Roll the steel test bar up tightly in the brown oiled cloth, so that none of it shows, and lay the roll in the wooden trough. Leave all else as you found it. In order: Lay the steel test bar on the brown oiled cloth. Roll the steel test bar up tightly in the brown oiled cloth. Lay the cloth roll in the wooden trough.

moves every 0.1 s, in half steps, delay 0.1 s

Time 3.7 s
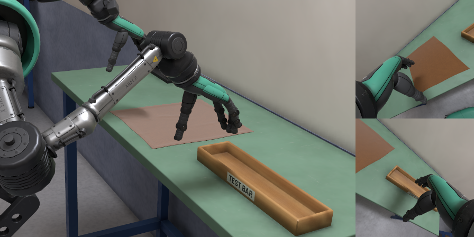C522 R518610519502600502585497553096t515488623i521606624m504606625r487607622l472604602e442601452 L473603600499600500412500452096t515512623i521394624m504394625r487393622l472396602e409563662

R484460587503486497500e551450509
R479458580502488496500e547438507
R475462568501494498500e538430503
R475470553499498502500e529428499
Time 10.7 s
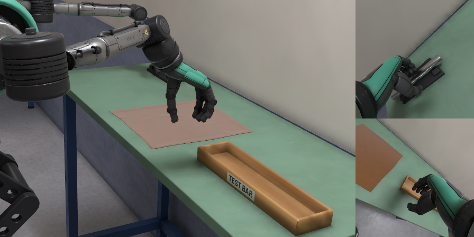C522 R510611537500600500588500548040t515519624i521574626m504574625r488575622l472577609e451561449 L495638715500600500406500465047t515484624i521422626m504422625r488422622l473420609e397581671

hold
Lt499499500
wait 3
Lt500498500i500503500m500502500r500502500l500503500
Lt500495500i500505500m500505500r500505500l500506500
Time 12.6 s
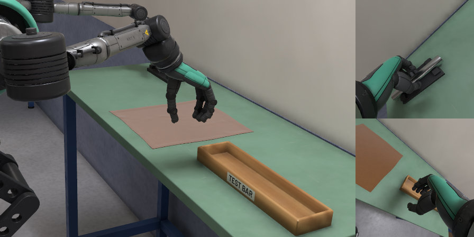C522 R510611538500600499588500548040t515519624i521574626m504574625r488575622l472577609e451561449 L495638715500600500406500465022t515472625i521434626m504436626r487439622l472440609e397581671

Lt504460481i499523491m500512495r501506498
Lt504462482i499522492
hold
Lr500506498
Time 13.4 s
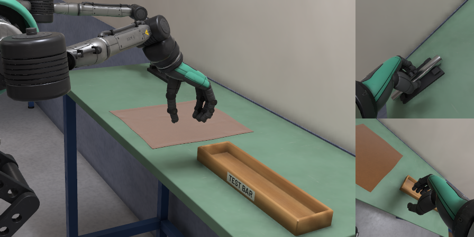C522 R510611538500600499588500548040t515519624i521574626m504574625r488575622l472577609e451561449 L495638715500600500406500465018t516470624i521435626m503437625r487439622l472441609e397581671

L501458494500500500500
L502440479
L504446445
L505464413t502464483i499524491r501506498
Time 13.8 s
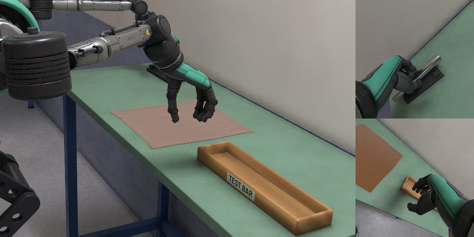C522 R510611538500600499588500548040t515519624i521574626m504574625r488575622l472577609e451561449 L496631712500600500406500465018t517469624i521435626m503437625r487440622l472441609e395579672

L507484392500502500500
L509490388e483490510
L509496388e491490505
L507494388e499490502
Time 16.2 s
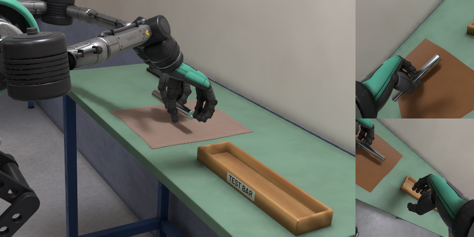C522 R510611538500600499588500548040t515519624i521574626m504574625r488575622l472577609e451561449 L502630606500600500406500467018t515470624i519435626m504437625r488440622l472441609e415578656

hold
L498492499
hold
hold
hold
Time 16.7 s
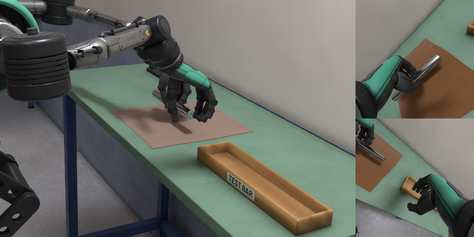C522 R510611538500600499588500548040t515519624i521574626m504574625r488575622l472577609e451561449 L502630605500600500406500467018t515470624i519436626m504437625r488440622l472441609e415578656

L496514500
L496532500
L496540500
L497528501
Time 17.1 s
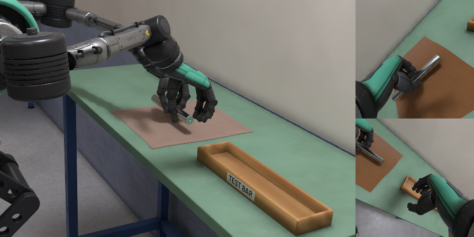C522 R510611538500600499588500548040t515519624i521574626m504574625r488575622l472577609e451561449 L502635606500600500406500467018t515470624i519436626m504437625r488440622l472441609e415580656

L498522499
L498518499i501523491r501508497
L498510499
L498504499t498472489i501517494m500508497r500506498
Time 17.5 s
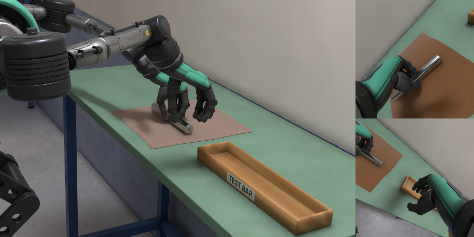C522 R510611538500600499588500548040t515519624i521574626m504574625r488575622l472577609e451561449 L502640606500600500406500467018t515470624i520436626m504437625r488440622l472441609e414583656

Lt499490497i500506498m500503499r500502499e502492501
Lt500501500i499500500m500499500r500499500l500499500
Li499499500m500498500r500498500l500498500
Lt500501500i499498500m500498500r500498500l500497500
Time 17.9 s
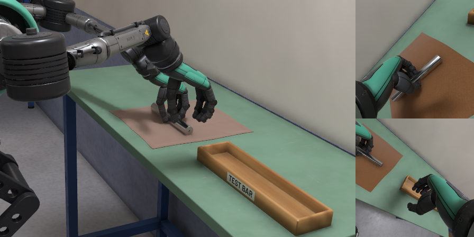C522 R510611538500600499588500548040t515519624i521574626m504574625r488575622l472577609e451561449 L502640606500600500406500467022t515473625i519434626m504437625r487440622l472440609e415582656

Lt499501500i500498500m500497500r500497500l500497500
Lt499505500i500495500m500495500r500493500l500493500
Lt500509500i501491500m500490500r500487500l499486500
Lt500507500i501493500m500493500l500488500
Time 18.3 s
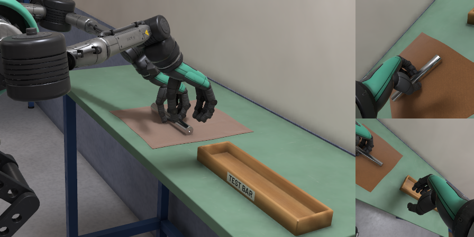C522 R510611538500600499588500548040t515519624i521574626m504574625r488575622l472577609e451561449 L501640606500600500406500467030t515476625i519430626m504432625r487434622l472434609e415582656

Li501497500l501492500
Li501500500m500499500
hold
L500494500
L500470500t500499500
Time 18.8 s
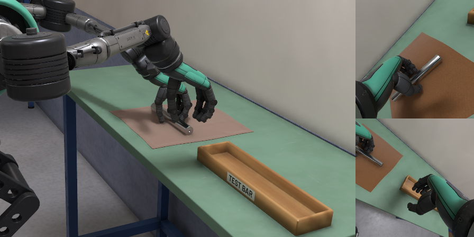C522 R510611538500600499588500548040t515519624i521574626m504574625r488575622l472577609e451561449 L501640606500600500406500467041t515481625i521425626m504426625r487425622l473423609e415582656

R498500504 L495446502
R489512519 L478440510500498500500
R481526540 L456454520500494500500
R473538558 L429478533500490500500
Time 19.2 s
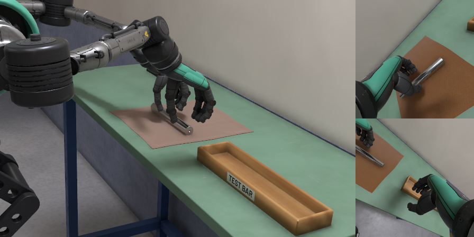C522 R509612540500600500588500548040t515519624i521574626m504574625r488575622l472577609e452563450 L499631607500600500406500466040t515480625i521425626m504426625r487425622l473423609e414579657

R469544572 L408498543500486500500e437494556
R467548577 L394510550500484500500e425496557
R465548576 L394512550499484502500
R466548575500498500500 L406512542499486502500
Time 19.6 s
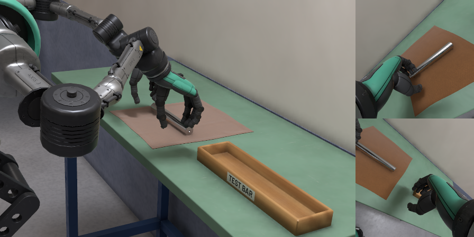C522 R503622554500600500588500547040t515519624i521574626m504574625r488575622l472577609e461586458 L481630616501600500410501457040t515480625i521425626m504426625r487425622l473423609e402578668

R467546573 L426510531501490503500
R472540560 L457506519501494503500
R478530545
R489516526
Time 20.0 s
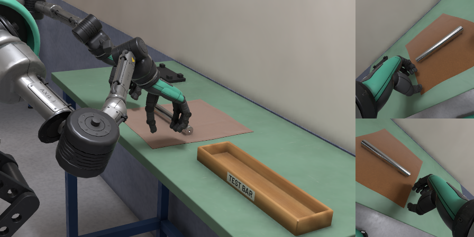C522 R497630567500600500588500548040t515519624i521574626m504574625r488575622l472577609e466602472 L468632621501600500412500452040t515480625i521425626m504426625r487425622l473423609e390579675

hold
hold
hold
R497510501 L500510500
R497530507 L504528502
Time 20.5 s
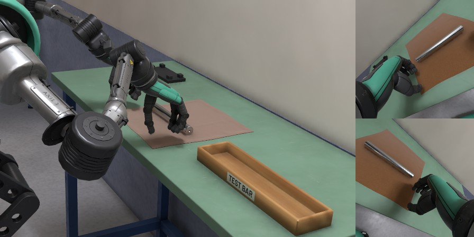C522 R496632570500600500588500548040t515519624i521574626m504574625r488575622l472577609e466605475 L468632621500600500412500452040t515480625i521425626m504426625r487425622l473423609e390579675

R495544511 L504542502499500502500
R496546509 L502546501
R496536505 L502536501
R497524501 L500524500
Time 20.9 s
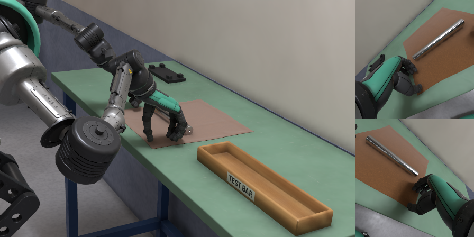C522 R496639571500600500588500548040t515519624i521574626m504574625r488575622l472577609e465607476 L469639622499600500412499452040t515480625i521425626m504426625r487425622l473423609e390582674

L500514500
R498516499t501500500i501501500
R500512500 Li501501499
L500512500t501501500
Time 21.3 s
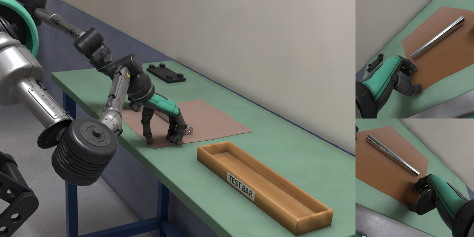C522 R496640572501600501588499548039t514520624i521574625m504574625r488575622l472577609e464608476 L469641621500600500412500452039t514480624i521425626m504426625r487425622l473423609e390583674

R500510500t501499501m500500501
Rt502499501 L500510500
L500508500
Rt502498500
R500508500t501505500i500496500m500495500r500495500l500495500 Lt501496500i499503500m500504500r500506500l500505500
R502508501 L502508501
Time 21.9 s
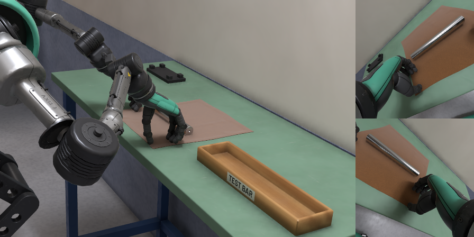C522 R496640572501600500588499548039t514520624i521574625m504574625r488575622l472577609e465608476 L469641622499600500412499452039t514481624i522426625m504426625r487425622l473423609e390583674

R504508502i500496500m500495500r500495500l500495500 L505510504i500503500m500504500r500506500l500505500
R506510502t500505500i500496500m500495500r500495500l500495500 L507510505t501496500i500503500m500504500r500506500l500505500
R506510502t500505500i500496500m500495500r500495500l500495500 L507508505i500503500m500504500r500506500l500505500
R506510502t500505500i500496500m500495500r500495500l500495500 Li500503500m500504500r500506500l500505500
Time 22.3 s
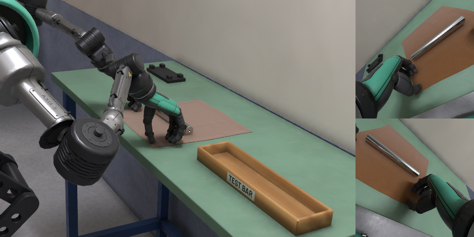C522 R496639572500600500588500548030t515524625i521570625m504568625r488569622l472571609e465608476 L469641622499600499412499452034t515479624i521430625m504431625r487433622l473429609e390583674

R506510502t500506500i500496500m500495500r500495500l500495500 L507510505t500495500i500503500m500504500r500506500l500505500
R506510502t500506500i500496500m500495500r500495500l500495500 L507510505i500503500m500504500r500506500l500505500
R507510503t501506499i500496500m500495500r500495500l500495500 L507510505t500495500i500503500m500504500r500506500l500505500
R507510503t501507499i500496500m500495500r500495500l500495500 L507510505t501494500i500503500m500504500r500506499l500505500
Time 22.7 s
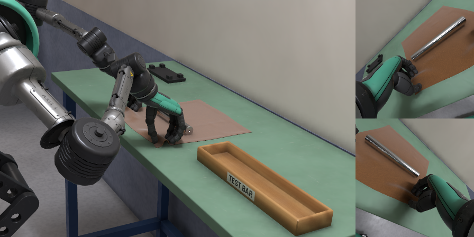C522 R497639572500600500588500548020t514528625i521564625m504562625r488562622l472564609e465608477 L470641622499600499412499452027t514477624i521434625m504436625r487441622l472436609e391583674

R507510503i500496500m500495500r500495500l500495500 L506508507t501494500m500504500r500506499l500505500
R506508502t500504500i500496500m500495500r500494500l500495500 L506510507t501494500i500503501m500504501r500506500l500505500
R506510502t500503500i500496500m500496500r500494500l501495500 L506510507t501493500i500503501m500504501r500505500l500505500
R506510502t500503500i500496500m500496500r500494500l501495500 L507510505t500493500i500504500m500505500r500505500l500506500
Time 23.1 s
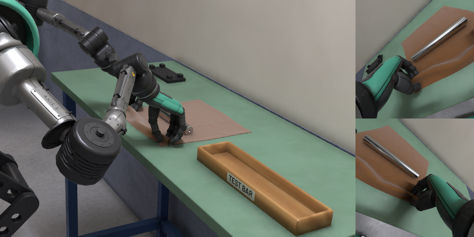C522 R498640573500600500588500548008t515535624i521559625m504556625r488556622l472557609e465609478 L471641623499600499412499452020t515474625i521437625m504441625r487448622l472443609e391583674

R506510502t500504500i500496500m500496500r500494500l500495500 L505510504t500493500i500505500m500505500l500506500
R506510502t500504500i500496500m500496500r500495500l500495500 L505510504t500493500i500505500m500505500l501505500
R506510502t500504500i500496500m500496500l500496500 L507510505t501493500i500505500m500505500
R508510501t500505500i500496500m500496500 L507510505t501493500i500506500m500505500
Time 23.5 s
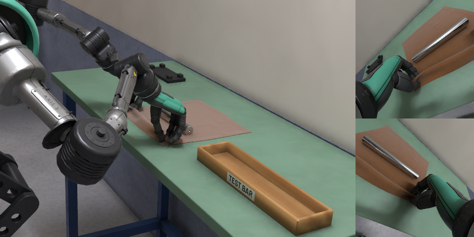C522 R499640574500600500588500548000t515538624i521554625m504551625r487548622l472551609e466609478 L472641623499600499412499452007t514467625i521443626m504447626r487453622l472450610e391583673

Rt500501500i500496500m500496500 L505510504t501492500i500506500m500506500
Ri500495499 Lt500498499i500506499
Rt501509498i500497499m500499499 L503510503t501492498m500503499
Rt501517495i499493497m500497498 Lt502482494i499509497m500505497
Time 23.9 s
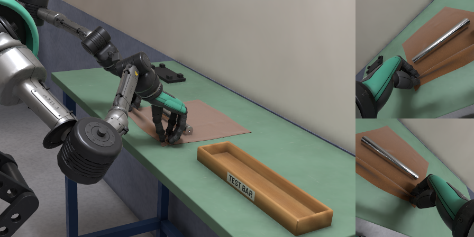C522 R500639574500600500588500548000t515536625i521551626m504548626r488547622l472549609e466609479 L473640624500600499412499452000t515464626i521448626m504451627r487453622l473451609e392583673

Rt502525491i499490496m500495497 Lt503474491i499512495m500506496
Rt503526490i499488495 Lt503473489i499514494m501507496
Rm501494497
hold
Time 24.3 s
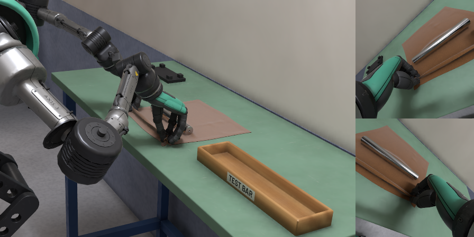C522 R500639574500600500588500548000t515539625i522551626m503548625r488547622l472549609e466609479 L473641624500600500412499452000t515462625i523448626m503451626r487453622l473451609e392583673

R504504502t502525490 L503502503
R511488505 L507486509
R518472508 L515470515
R527460509 L522460520
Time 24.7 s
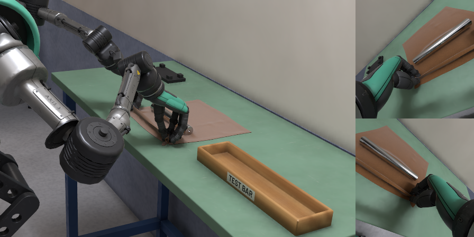C522 R501638575500600500588501548000t516539625i523552626m504549626r488547622l472549609e466609479 L474639625499600500412499452000t516461625i524449626m505451626r487453622l473451609e391583673

R525464508 L518468519i495513495
R515480504 L511482511
L502494505t502475490
Li499515494
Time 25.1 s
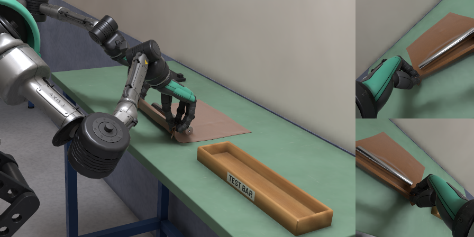C522 R505633576499600500588500548000t516540625i523552626m504549626r488547622l472549609e469608483 L478634627499600499412499452000t515461625i520447626m504451626r487453622l473451609e392580674

hold
L500500504
R517494505 L514494513
R537488516 L534488523
R554488527 L550488530501500498500
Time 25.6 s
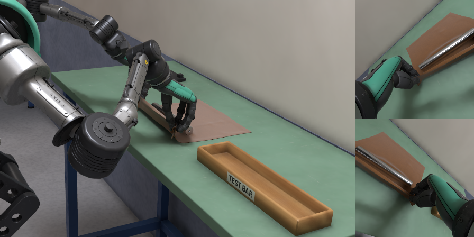C522 R506632577500600500588500548000t516540625i523552626m504549626r488547622l472549609e469608484 L478633628499600499412499452000t516460625i521446627m504451626r487453622l473451609e392580673

R559496530 L555496534e522492490
R555506528 L553506534
R549512523 L548512531
R540520519 L539520525
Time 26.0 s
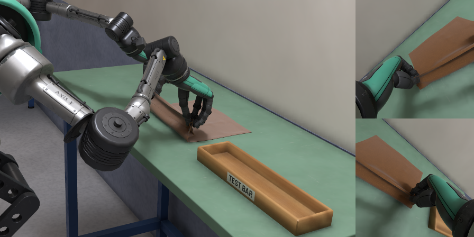C522 R516631582499600500588501548000t516540625i523552626m504549626r488547622l472549609e473608492 L489632634500600499412500452000t516460625i521446627m504451626r487453622l473451609e397579671

R531526513 L530526522
R518530508 L514530513
R505528498 L502528505
R489522491 L487522499
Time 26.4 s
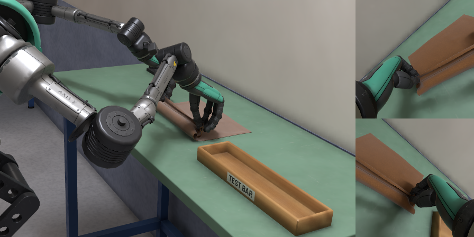C522 R523636586499600500588501548000t516540625i523552626m504549626r488547622l472549609e473609496 L495637637500600499412500452000t516460625i521446627m504451626r487453622l473451609e399581669

R478512484 L475512492
R470506478 L465508485
R465502476 L460506481e483498510
R461502475 L459504480e483496510
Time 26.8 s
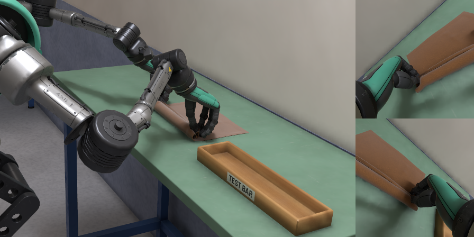C522 R519639584500600500588500548000t516540625i523553626m504549626r488547622l472549609e471610493 L492639635501600500412500452000t516460625i521446627m504451626r487453622l473451609e397583670

R463502475 L460504481e483498510
R473504482 L471506486
R488502493 L486504492
R496502498t501517493i497491496m500497498r500504500l499504500 L496504498t501483493i499511495m500504497r500496501l499497500
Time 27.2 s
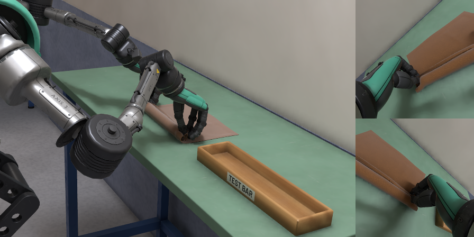C522 R512639580500600500588500548000t516540625i523553626m504549626r488547622l472549609e469610487 L485639631501600500412501452000t516460625i521446627m504451626r487453622l473451609e395582672

Rt499502497i498504499m499508499r499511501l498513501 Lt500498498i500497500m499493499r500492500l498489501
Rt499489500i499513500m500511499r499519500l500518500 Lt499512499i500490499m500489498r500482500l498482500
Rt499485500i500515500m500516500r500515499 Lt499516500i501485500m500484500r500487500l500484500
Rt499483501i500511500m500512501r501510499l500508499 Lt499517500i500489498m500487500r501491500l501492499
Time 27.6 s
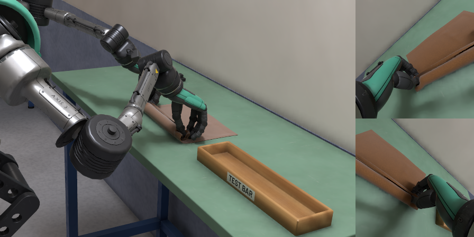C522 R512639580500600500588500548002t516540623i521558626m504556625r487558622l471561610e469610487 L485640631500600500412500452002t516460623i521442626m504444625r487444622l471440610e395582672

Rt499488500i500504499l501504500 Lt499512500i500496499m500493500r500494500l501496499
Rt500491500i500500499 Lt499508500m500498500r500496500
R500498500t500495500i500499500
R502486501t500499500 L500486500
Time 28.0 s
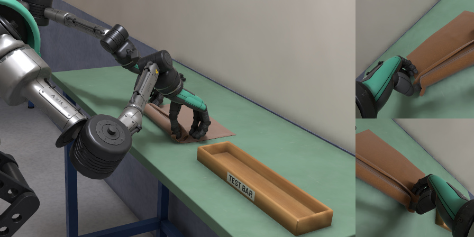C522 R512639580500600500588500548030t515523624i521568625m504567625r488568622l472569609e469610487 L485640631500600500412500452030t515477624i521432625m504432625r487433622l472431609e395582672

R504468502t500504500 L502468501t500500501
R503452503t500505500e515482506 L504452502t500497501
R505444504i500497499m500498499r500497500l500497500 L504446502t501495500
R505450504t501511498i499493498m500495499r500493500l500493500 L506448502
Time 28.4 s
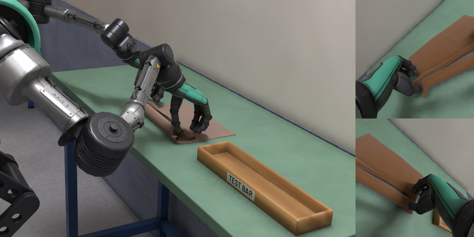C522 R512634580500600500588500548028t515524624i521567625m504567625r488568622l473569609e471609488 L485635631500600500412500452031t514478624i521432625m504432625r487432622l472430609e395580672

R504458502t500499500i499500500m500499500r499500500l500501500 L504458502t500497500
R502474501t500499501i500503501m500502501r500503500 L502476501
L502488501
Rm500502500 L500498500
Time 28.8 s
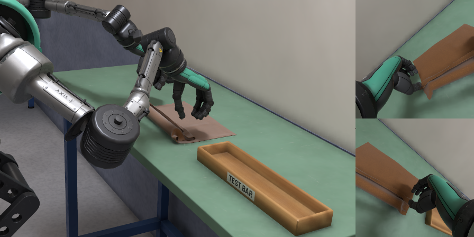C522 R513625581500600500588500548024t515527624i521565625m504566625r487566622l473568610e473606490 L486626632500600500412500452027t515474624i521432625m504432625r487432622l472430609e395577672

hold
hold
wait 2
Lt509496500i501491501m500498501
Lt535480495i502473500m500479505r500490502l500497500
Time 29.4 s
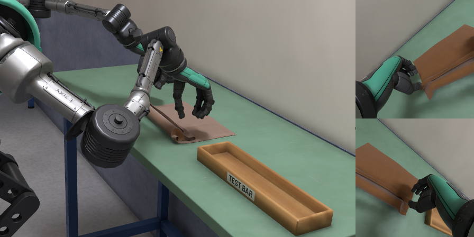C522 R513625581500600500588500548026t515526625i521567625m504567625r488568622l473570609e473606491 L486626632500600500412500452026t515474624i521432625m504432625r487432622l472430609e395577672

Lt549461481i504448490m500456502r498468501l497490500
Lt540447464i504443478m500432485r496442489l491466492
Lt508443457i503459478m501440475r496444481l490457483
Lt490459467i502480485r497459476l492463478
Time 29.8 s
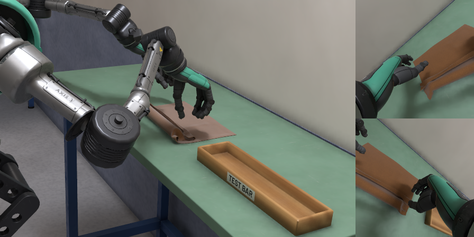C522 R513625581500600500588500548026t515526625i521567625m504567625r488568622l473570609e473606491 L486626632500600500412500452040t570427598i525372612m504371622r484385619l465406606e395577672

Lt487481485m500487488l497482486
Lt491494496i500496496m500496495r500491491l499492492
Li500496495m500497496r500497497
Rt509504500i500509501m500503501r500501500 Lt498499500
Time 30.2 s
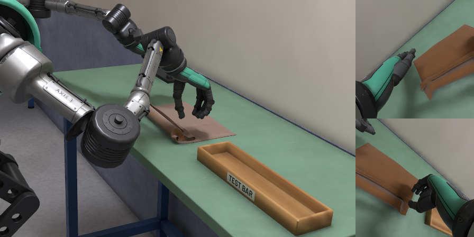C522 R513625581500600500588500548026t515526625i521567625m504567625r488568622l473570609e473606491 L486626632500600500412500452028t556397575i526359600m504348604r482356598l460378587e395577672

Rt535520494i502531499m500516505r499510502l499503500 Li500498497
Rt549539480i504553488m500544502r498532501l495515499
Rt539554464i505560474m500570485r496558490l490534491 Li501497497
Rt506558456i504542475m501563474r496556481l490542482
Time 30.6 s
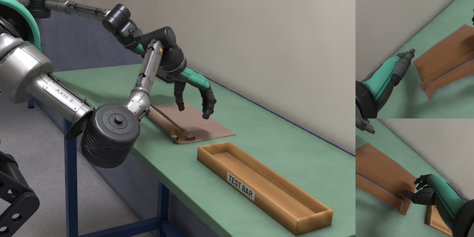C522 R513625581500600500588500548037t560554613i524610620m504600630r486591624l469580609e473606491 L486626632500600500412500452029t555396575i526359600m504347602r482355598l460377586e395577672

Rt489540468r497541475l494532481 Li501497496
Rt488519485i501507493r499518485l497518486 Li500498497
Rt494507494i500504496m500505494r500509491l499508491 Li500500499
Rt497503498r500503497
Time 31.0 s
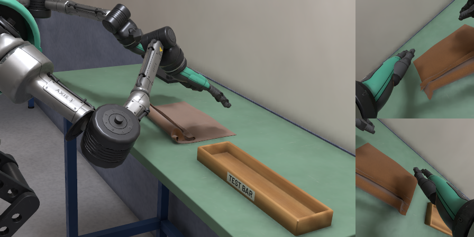C522 R513625581500600500588500548029t558602575i527642598m505651605r482643600l460621588e473606491 L486626632500600500412500452030t555396575i527356596m504347602r482355598l460377586e395577672

R492500503509502499500t498501500i500501499l500500499 L499498493496498494500
R482498507517506501500l500499501 L497498481488496486500
R471498512526508505500l499502497 L493500471483494480500e478510510
R466498514533508505500 L493500465478494475500
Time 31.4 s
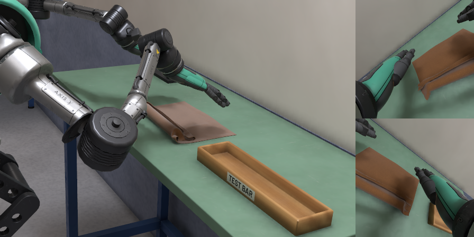C522 R511625582499600508589497546029t556604574i527643597m504653602r482645598l461619590e472607489 L486626629506600495413503450030t555396575i527357596m504347602r482355598l460377586e394578673

R463502515534510506500 L493500465476492475500
R463502515535510504500 L494500463476492475500
R462502517535510504500 L494500463477492473500
R465502515534510506500 L494502463477492473500
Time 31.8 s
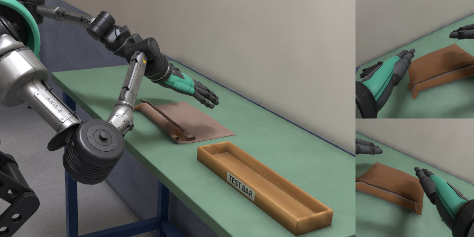C522 R504625586498595531592489539029t556604574i527643597m504653602r482645598l460620589e467611483 L485626621524595480417509445030t555396575i527357596m504347602r482355598l460377586e389582674

R463502515534510506500 L494502463477492473500
R463500515534510506500 L495502461476494475500
R462502517535510504500 L493502460476494475500
R464502517535510504500 L492502462477492473500e485534496
